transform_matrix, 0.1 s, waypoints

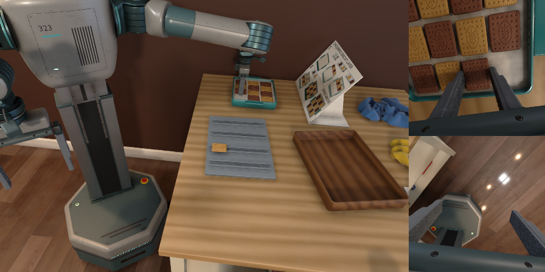R 495 -164 264, 0 0 -100, 0 -100 0, 128. L 66 753 49, -8 6 -100, 82 -56 -10, 47. Base. Camera 1077 -31 774, -67 38 -64, 47 88 3
right matrix: 1.000 0.000 -0.002 0.495 0.000 -1.000 0.000 -0.164 -0.002 0.000 -1.000 0.264; gripper: 0.128
left matrix: 0.567 0.820 -0.079 0.066 0.824 -0.565 0.055 0.753 0.000 -0.097 -0.995 0.049; gripper: 0.047
base: 0.000 0.000 0.000

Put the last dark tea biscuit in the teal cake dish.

right matrix: 1.000 0.000 0.000 0.496 0.000 -1.000 0.000 -0.165 0.000 0.000 -1.000 0.264
left matrix: 0.567 0.820 -0.079 0.066 0.824 -0.565 0.055 0.753 0.001 -0.097 -0.995 0.048; gripper: 0.057
base: 0.000 0.000 -0.001
